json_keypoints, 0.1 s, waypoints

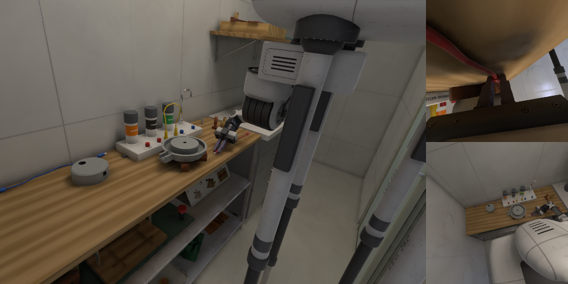R 524 -250 817, -5 82 -57, -100 -6 0, 12. Base. Camera 29 607 1325, 47 -77 -43, -82 -56 10
{"arm": {"points": [529.8, -348.2, 886.1, 540.4, -249.1, 817.3, 508.0, -251.0, 817.2]}, "base": [0.0, 0.0, 0.000]}

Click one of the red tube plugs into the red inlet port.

{"arm": {"points": [541.0, -328.4, 936.4, 545.3, -229.4, 868.0, 525.0, -231.7, 866.4]}, "base": [-0.2, -0.1, -0.001]}
